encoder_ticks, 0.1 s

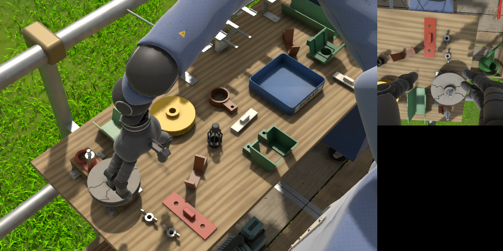R joints 127 5 -101 117 -66 29 111, 516 174 138, 0 0 -100, -7 100 0, 101, tips 0 -63 177, 15 61 178, -15 61 178. Torso joints 443. Camera 2 493 1066, 46 -41 -79, -67 -75 0
3488,2106,904,3380,1296,2374,3307,101,0,-63,177,15,61,178,-15,61,178,443

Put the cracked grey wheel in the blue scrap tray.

3485,2098,897,3355,1293,2374,3288,110,0,-69,177,15,67,178,-15,67,178,443
